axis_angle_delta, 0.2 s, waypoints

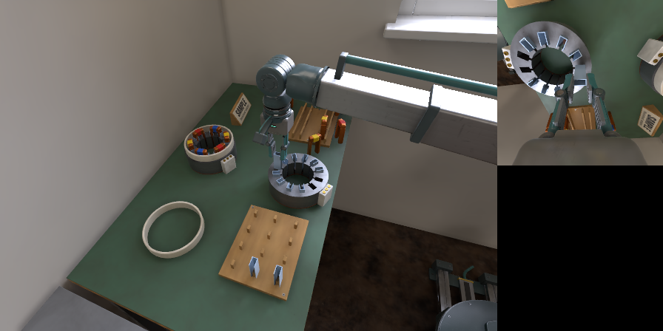R 840 -89 115, 0 0 -100, 100 -9 0, 20. Base. Camera 664 434 620, 33 -63 -70, -92 -38 -9

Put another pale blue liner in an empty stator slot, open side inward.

position: 0.0 0.0 -2.2; gripper: 1.5
base: 0.0 0.0 0.0
